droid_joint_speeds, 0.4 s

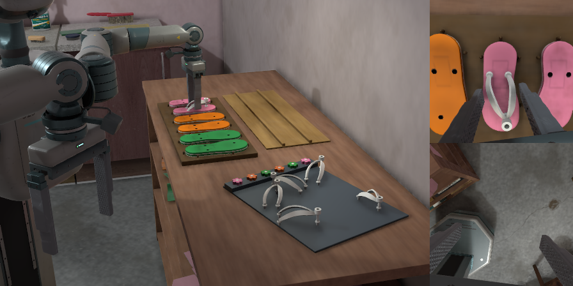R joints 120 56 -96 119 -66 98 -116, 474 -290 250, 0 0 -100, 0 -100 0, 128. L joints 91 134 -91 86 -90 89 3, -2 843 50, 0 0 -100, -78 63 0, 58. Torso joints 621. Base. Camera 1112 -924 753, -47 80 -38, 87 49 -3

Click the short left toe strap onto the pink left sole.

[-0.01, 0.00, 0.00, 0.01, -0.01, -0.01, 0.00, 0.00, -0.09, -0.05, 0.22, 0.20, 0.06, 0.15, 0.35, 0.55, 0.005, 0.000, 0.000, 0.000]
